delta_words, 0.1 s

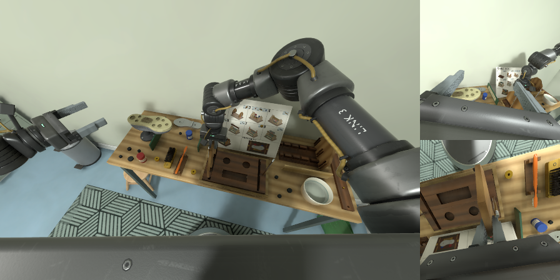R 16 592 406, 0 100 -1, -97 1 23, 12. L -367 323 341, 61 11 79, 79 0 -61, 110. Base. Camera 1564, 0 80 60, 100 0 0

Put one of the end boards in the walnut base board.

R right 1 down 14 tipaway 0 close 11 L near 1 tipaway 0 B500500500
